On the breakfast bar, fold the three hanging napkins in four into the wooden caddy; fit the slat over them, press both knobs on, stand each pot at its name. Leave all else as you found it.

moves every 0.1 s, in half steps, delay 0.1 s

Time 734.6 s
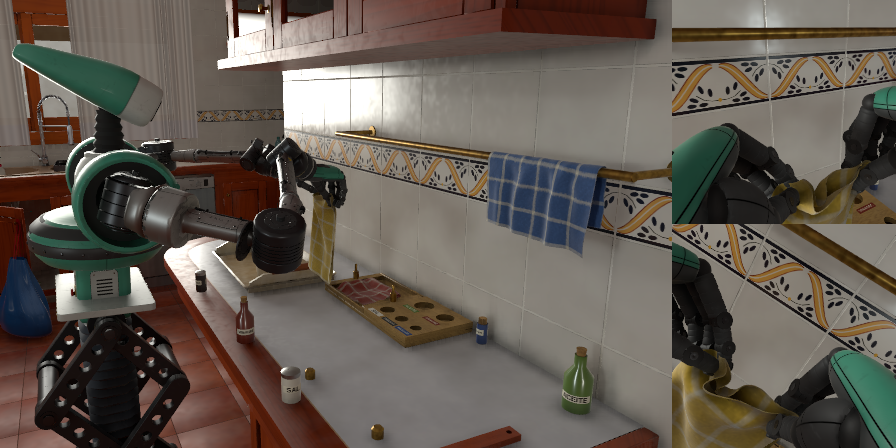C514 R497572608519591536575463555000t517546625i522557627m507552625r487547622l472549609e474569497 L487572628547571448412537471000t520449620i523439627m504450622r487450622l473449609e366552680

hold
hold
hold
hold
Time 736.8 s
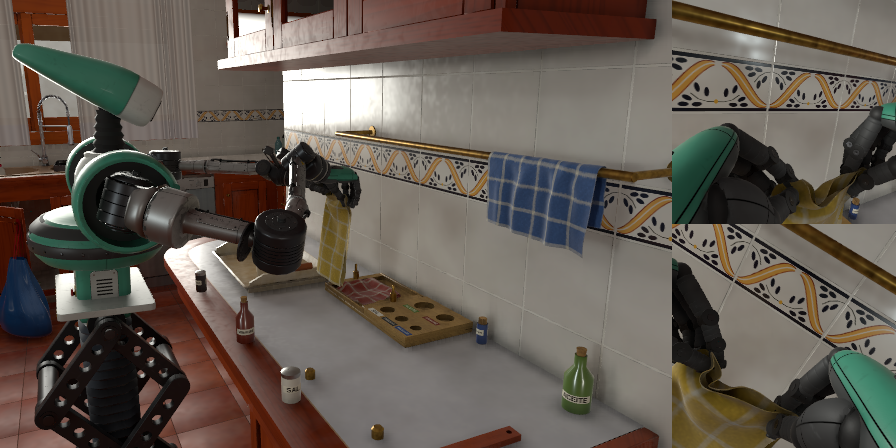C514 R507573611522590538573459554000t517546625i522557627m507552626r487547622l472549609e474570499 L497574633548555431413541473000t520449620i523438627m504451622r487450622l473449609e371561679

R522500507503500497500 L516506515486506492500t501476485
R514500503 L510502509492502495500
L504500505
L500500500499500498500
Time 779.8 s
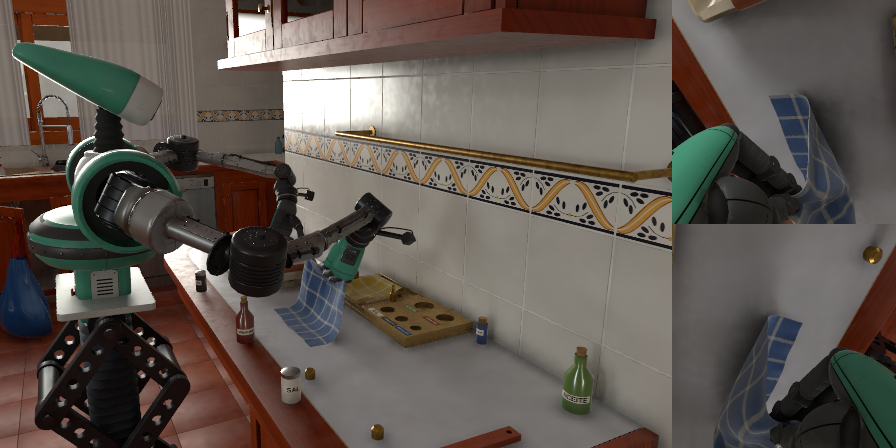C514 R503607571472540587467582452000t513544623i521550626m504548626r487547622l472549609e467572477 L478607621553540425558418497000t516453623i523446627m505456624r487453622l473451609e386549673

R526528514490502508500 L528530511499498513500
R525530514490502508500 L526530512499498513500
R524532512488502509500 L524530512499498513500
R524532512488504509500 L524532512500496513500
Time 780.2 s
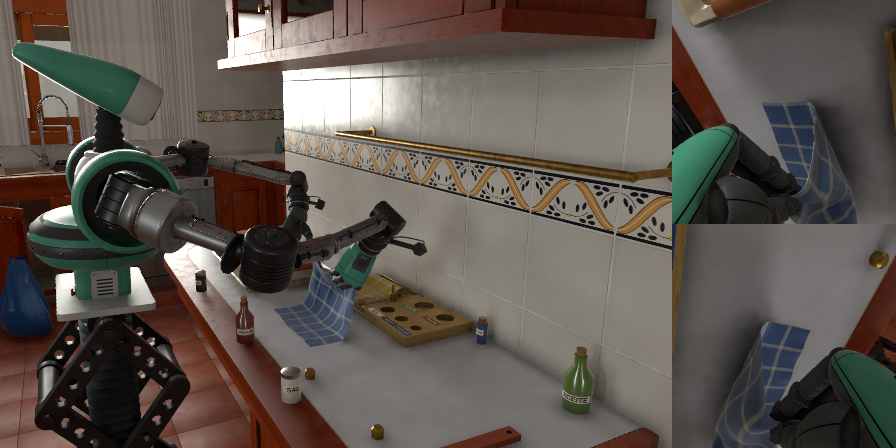C514 R508613574470544585462576447000t513544623i521550626m504548626r487547622l472549609e471574486 L483613624549544425565424498000t516453623i523446627m505455624r487453622l473451609e394552669

R524534512488504507500 L523534511501496515500
R519534510488504507500 L520536508501496515500
R511532507488504507500 L512534504501496515500
R496532500488504507500 L497532497502498512500
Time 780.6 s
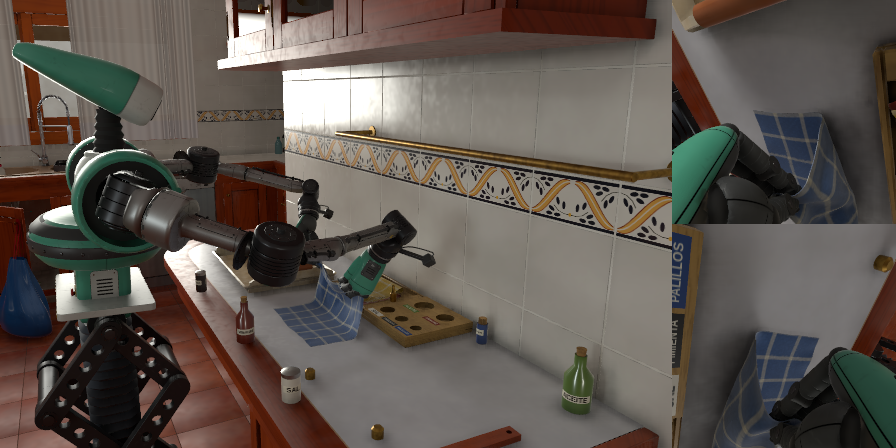C514 R513621576469549581456569442000t513544623i521550625m504548626r487547622l472549609e473575496 L488621626546549426573431500000t516453623i523446627m505455624r487453622l473451609e402556663

R482528492489502506500 L484528491502498512500
R471526485489502506500 L474526486500498513500
R468524482489502506500 L467524485500498513500e496500506
R467524485490500508500 L467524485502500512500
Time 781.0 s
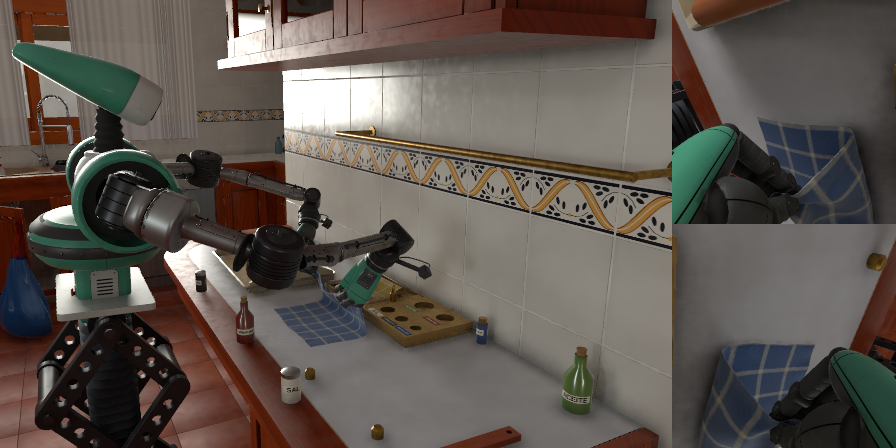C514 R509627574468554578452562438000t513544623i521550625m504548626r487547622l472549609e473577498 L484627624542554427579438500000t516453623i523446627m505455624r487453622l473451609e404559661

R469524486490500508500 L468522484502500510500
R469520486491500505500 L470522483502500510500
R469520486493500505500 L471520485502500510500
R474514488495500504500e496500482 L476514488501500508500
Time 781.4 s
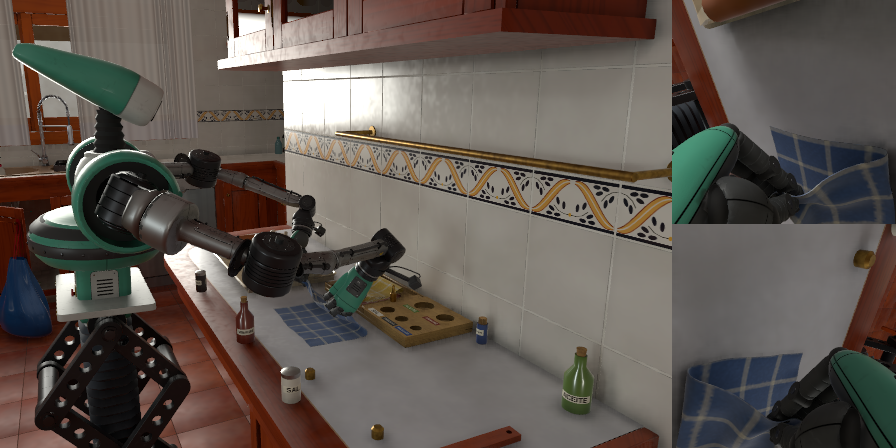C514 R502632571466558574449555434000t513544624i521550625m504548626r487547622l472549609e471579494 L477632621538558428583444500000t516453623i523446627m505455624r487453622l473451609e402559663

R485508493496500501500 L484508491
R494502496 L492504496
hold
hold
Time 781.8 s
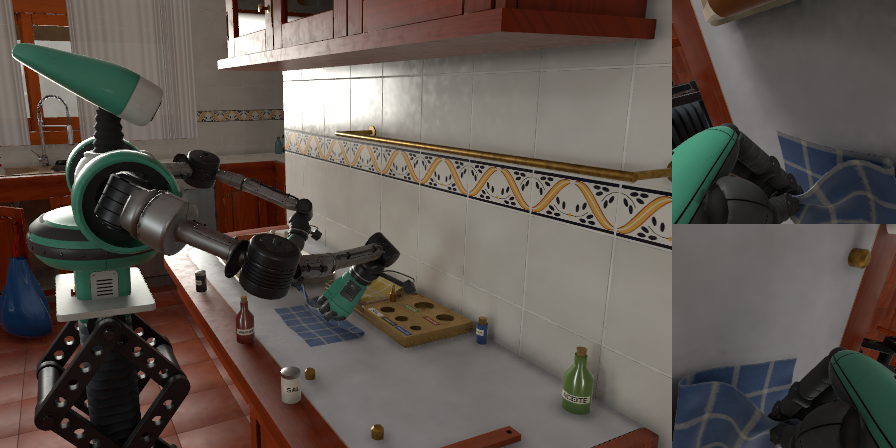C514 R499634569466559573449554433000t513544624i521550625m504548626r487547622l472549609e471579492 L474634619537559428584447500000t516453623i523446627m505455624r487453622l473451609e401559663

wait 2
R493502498 L497500499
R489504498499500503500 L496504500501500502500
R481508494 L489512498499500503500
R471512492499498503500 L484516497499500503500
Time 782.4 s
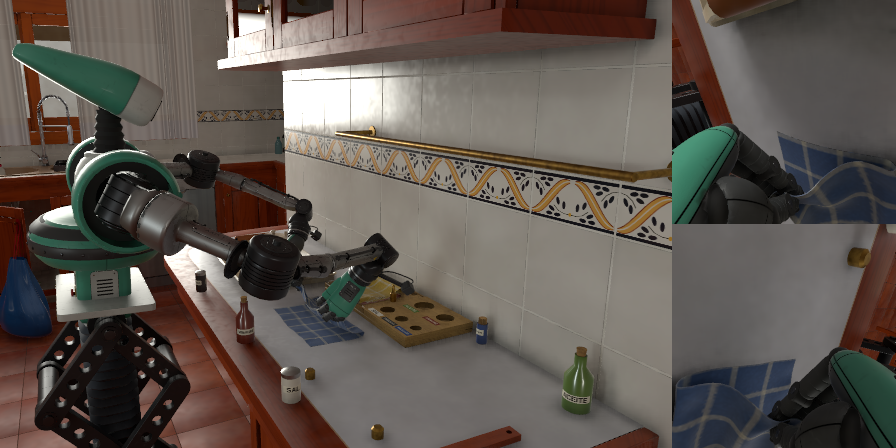C514 R498634569465559573449553433000t513544624i521550625m504548626r487547622l472549609e470580491 L474634619537559428585447499000t516453623i523446627m505455624r487453622l473451609e401559664

R468516488 L482518496499502503500
R469514490496500501500 L482518496501502504500
R467516491 L481518494
R469514490497498503500 L481516494501500504500
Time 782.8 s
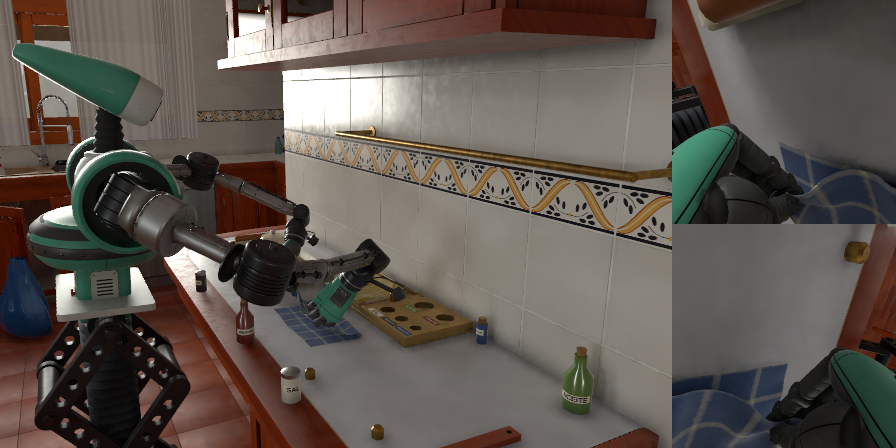C514 R492637567464560572448552432000t513544623i521550625m504548626r487547622l472549609e469581487 L470638619535560428586449499000t516453623i523446627m505455624r487453622l473451609e400561664

R468516488497498503500 L478516493500500504500
R469514490494500502500 L478514493500500506500
R476512492 L483510496
R485506495 L489506498
